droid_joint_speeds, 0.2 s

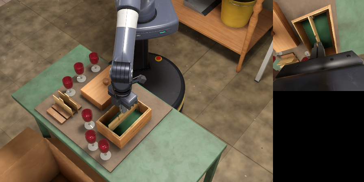R joints 17 58 53 -2 70 37, 627 -177 124, -2 -2 -100, 80 60 -3, 2. Torso joints 503. Base. Camera 1408 -242 1260, -60 9 -79, 18 98 -2

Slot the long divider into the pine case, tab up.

[0.00, 0.13, 0.04, 0.00, -0.17, 0.00, 1.00, 0.000, 0.000, 0.000, 0.00]
